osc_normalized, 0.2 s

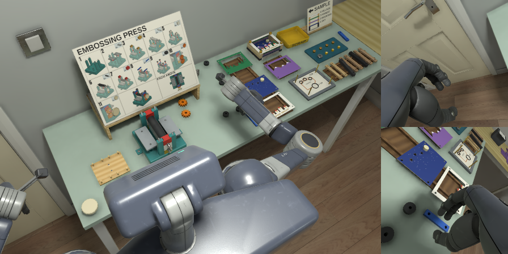R 457 -546 70, -2 1 -100, 10 -100 -1, 25, tips 15 27 125, 23 67 126, 7 67 125, -10 40 66, -21 39 60. L 432 309 202, 0 0 -100, -94 -35 0, 37, tips 15 -20 124, 24 -72 125, 6 -73 125, -10 -40 66, -21 -39 59. Base. Camera -157 84 1124, 51 -30 -81, -51 -86 0

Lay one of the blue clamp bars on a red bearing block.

[-0.054, -0.129, -0.105, -0.004, -0.016, -0.128, 0.48, 0.000, 0.000, 0.000, 0.000, 0.000, 0.000, 0.000, 0.000, 0.000, 0.000, 0.000, 0.000, 0.000, 0.000, 0.000, 0.000, 0.000, 0.000, 0.000, 0.000, 0.000, 0.23, 0.000, 0.000, 0.000, 0.000, 0.000, 0.000, 0.000, 0.000, 0.000, 0.000, 0.000, 0.000, 0.000, 0.000, 0.000, 0.000, 0.000, 0.000]
